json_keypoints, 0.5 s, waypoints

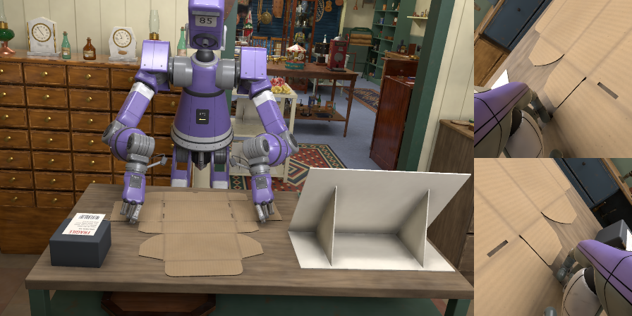R 592 -196 1, -11 -24 -96, 98 15 -15, 25, tips 16 19 107, 16 75 107, 6 43 74, -10 40 66. L 557 210 1, -15 23 -96, -99 -1 15, 25, tips 16 -19 107, 16 -75 107, 6 -44 74, -10 -40 66. Base. Camera 1776 22 630, -94 7 -33, 5 100 7
{"right": {"points": [605.2, -166.3, 116.9, 569.8, -199.1, 4.8, 613.4, -192.4, -2.1], "thumb": [15.9, 19.4, 106.7], "index": [16.4, 74.8, 107.4], "middle": [5.8, 43.2, 74.4], "ring": [-9.8, 40.3, 66.3]}, "left": {"points": [575.5, 183.0, 116.6, 534.6, 209.7, 4.7, 579.4, 210.3, -2.3], "thumb": [15.9, -19.0, 106.6], "index": [16.3, -74.8, 107.4], "middle": [6.0, -43.8, 74.5], "ring": [-10.1, -40.1, 66.4]}, "base": [0.0, 0.0, 0.000]}

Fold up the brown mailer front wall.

{"right": {"points": [551.7, -170.3, 115.5, 514.3, -201.1, 3.5, 558.0, -196.6, -3.5], "thumb": [16.0, 18.6, 106.7], "index": [16.2, 74.1, 107.7], "middle": [5.8, 43.1, 73.7], "ring": [-9.8, 39.5, 65.8]}, "left": {"points": [540.6, 179.8, 115.2, 500.3, 208.3, 3.5, 545.1, 206.9, -3.8], "thumb": [15.8, -18.1, 106.4], "index": [16.2, -74.6, 107.6], "middle": [6.8, -43.8, 74.6], "ring": [-9.3, -40.1, 66.0]}, "base": [-0.1, -0.2, 0.000]}
